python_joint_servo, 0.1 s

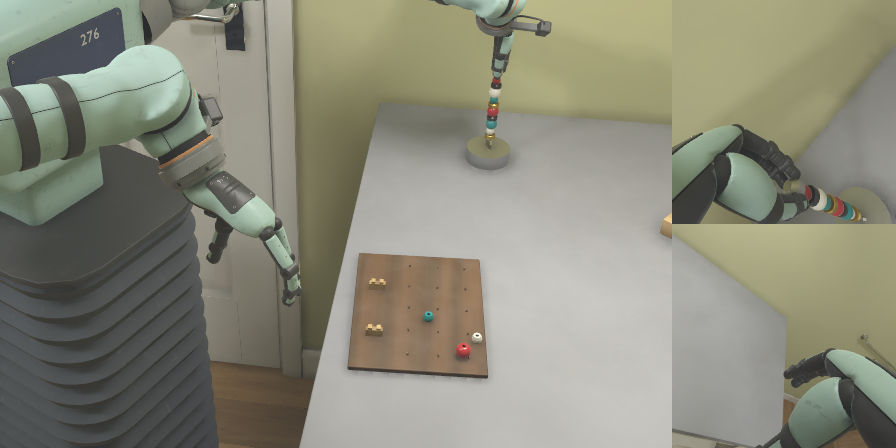R joints 100 66 -79 118 -135 90 -129, 482 -144 309, 0 0 -100, 100 0 0, 81, tips 13 -10 103, 18 89 104, 3 90 105. L joints 33 80 -25 78 95 -132 154, 404 644 184, 0 1 -100, 35 -94 -1, 13, tips 13 -26 105, 20 -51 105, 6 -52 105. Torso joints 317. Base. Camera 923 -671 875, -44 67 -60, 84 55 0
right.servo_j([1.751, 1.161, -1.386, 2.056, -2.360, 1.569, -2.249])
right.gripper.move(0.081)
right.move_thumb(0.013, -0.010, 0.103)
right.move_index(0.018, 0.089, 0.104)
right.move_middle(0.003, 0.090, 0.105)
left.servo_j([0.569, 1.401, -0.429, 1.356, 1.662, -2.299, 2.694])
left.gripper.move(0.013)
left.move_thumb(0.013, -0.026, 0.105)
left.move_index(0.020, -0.051, 0.105)
left.move_middle(0.006, -0.052, 0.105)
torso.move(0.317)
base.move(0.000, 0.000, 0.000)

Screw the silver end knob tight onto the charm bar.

right.servo_j([1.752, 1.161, -1.385, 2.058, -2.360, 1.570, -2.248])
left.servo_j([0.513, 1.423, -0.393, 1.403, 1.611, -2.214, 2.582])
left.gripper.move(0.000)
left.move_thumb(0.014, -0.038, 0.101)
left.move_index(0.019, -0.046, 0.104)
left.move_middle(0.005, -0.049, 0.104)
